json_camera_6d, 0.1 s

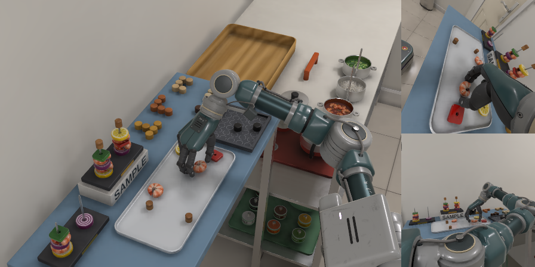R -5 80 1352, -1 76 65, -71 46 -54, 50, tips 15 14 125, 24 79 125, 6 79 125, -10 40 66, -21 39 60. Base. Camera 957, 0 -76 -65
{"arm": {"position": [-0.005, 0.080, 1.352], "rotation": [0.707, 0.468, -0.530, -0.707, 0.457, -0.540], "gripper": 0.050, "thumb": [0.015, 0.014, 0.125], "index": [0.024, 0.079, 0.125], "middle": [0.006, 0.079, 0.125], "ring": [-0.010, 0.040, 0.066], "little": [-0.021, 0.039, 0.060]}, "base": [0.000, 0.000, 0.000]}

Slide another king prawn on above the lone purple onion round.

{"arm": {"position": [-0.005, 0.081, 1.353], "rotation": [0.708, 0.466, -0.531, -0.707, 0.458, -0.540], "gripper": 0.043, "thumb": [0.015, 0.020, 0.125], "index": [0.024, 0.074, 0.125], "middle": [0.006, 0.074, 0.125], "ring": [-0.010, 0.040, 0.066], "little": [-0.021, 0.039, 0.060]}, "base": [0.000, 0.000, 0.000]}
